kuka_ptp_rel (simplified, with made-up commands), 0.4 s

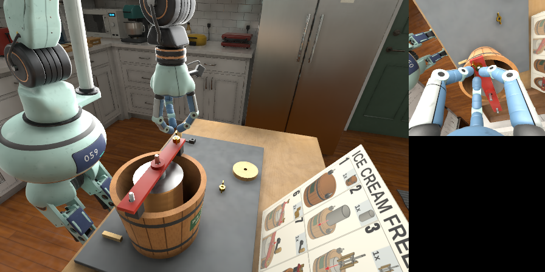R joints 10 13 108 2 53 41, 429 -74 247, -1 0 -100, 62 -78 -1, 12, tips 0 -15 144, 11 7 143, -12 7 143. Torso joints 291. Base. Camera 616 -480 499, -23 82 -53, 96 28 2

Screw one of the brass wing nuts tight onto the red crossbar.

PTP_REL {A1 0.54, A2 -0.45, A3 0.67, A4 0.21, A5 -0.26, A6 -49.18}
GRIP(26.6)
SET_thumb({thumb_x 0.0, thumb_y -6.9, thumb_z 3.4})
SET_index({index_x 9.6, index_y 5.2, index_z 5.0})
SET_middle({middle_x -8.5, middle_y 5.2, middle_z 5.0})
